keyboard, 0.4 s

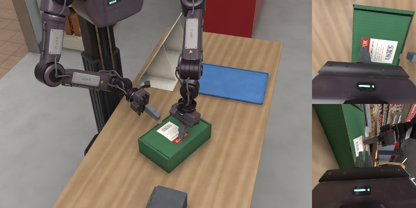R -48 1050 1115, 69 26 -67, 19 -96 -19, 7. L 47 1074 1027, -16 97 -20, -72 2 70, 0. Base. Camera 1168, -3 66 75, 100 5 0

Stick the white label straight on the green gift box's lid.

R> a49 r67 s3 z14 L> a2 r5 w2
